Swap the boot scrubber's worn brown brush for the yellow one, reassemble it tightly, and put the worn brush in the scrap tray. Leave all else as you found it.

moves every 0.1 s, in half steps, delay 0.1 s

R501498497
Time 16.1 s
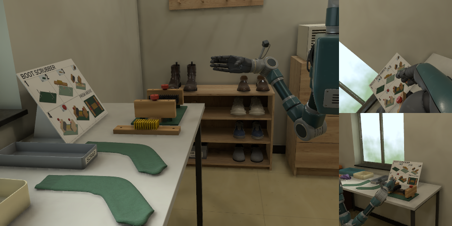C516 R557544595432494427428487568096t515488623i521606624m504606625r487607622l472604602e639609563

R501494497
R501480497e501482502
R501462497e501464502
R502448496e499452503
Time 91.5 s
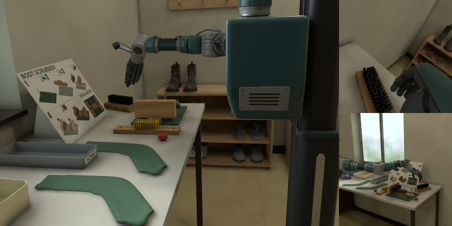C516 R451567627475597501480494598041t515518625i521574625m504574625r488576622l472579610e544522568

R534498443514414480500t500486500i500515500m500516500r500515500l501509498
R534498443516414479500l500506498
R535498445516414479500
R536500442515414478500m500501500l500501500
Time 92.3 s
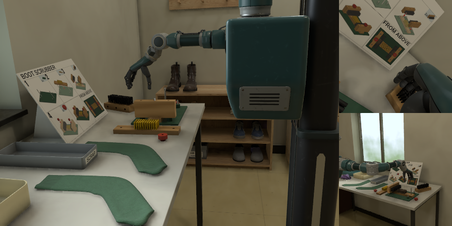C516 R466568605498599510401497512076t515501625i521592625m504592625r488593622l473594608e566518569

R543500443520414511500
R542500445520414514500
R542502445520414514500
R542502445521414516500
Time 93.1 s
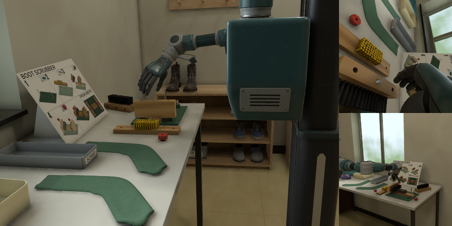C516 R481568583460590515457496410076t515501625i521592625m504592625r488593622l473594608e581514566

R520510475508458507500
R509506488
hold
hold
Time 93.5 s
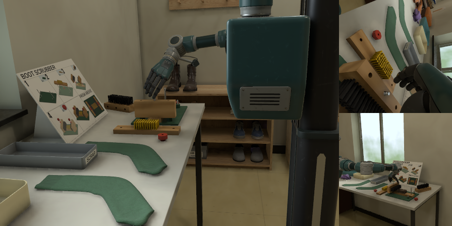C516 R484570578453588509480500402076t515501625i521592625m504592625r488593622l473594608e581514566

R501500497
R501516497
R499532498502500499500
R499540498
R501538497t500501500i500497500m500497500r500498500l500497501
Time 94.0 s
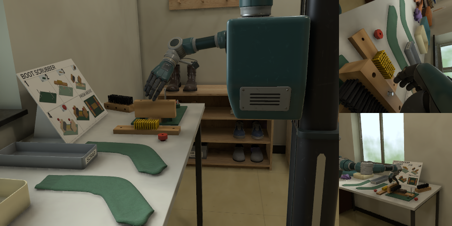C516 R484573578454588509480500402076t515501625i521592625m504592625r488593622l473594608e581515566

R502536496t500504500i500495500m500495500r500496500l500495502
R501530497i500495500m500495500r500496500l500495501
R501520497t500504500i500495500m500495500r500496500l500496500
R501510497t500504500i500495500m500495500r500496500l500497500
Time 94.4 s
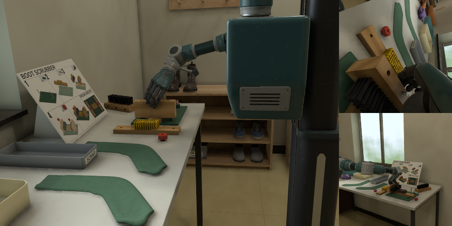C516 R484581578454588510480500402069t515504625i521588625m504588625r488589622l473588609e579515567

Ri500495500m500495500r500496500l499496500
R501500497t500498500i500495500m500495500r500495500l499495500
Rt500501500i500499500m500499500r500494500
Rt501515500i500494500m500497500r500494500l500498500
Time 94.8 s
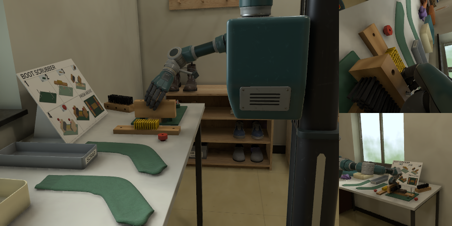C516 R484582578454588510480500402064t515505625i521583625m504583626r488584622l472583609e579515567

Rt502530497i500489499m500495499
Rt502538494i499483498m500492498r500495499
Rt502536494
Rt502536493i499481497m500489498l500498500
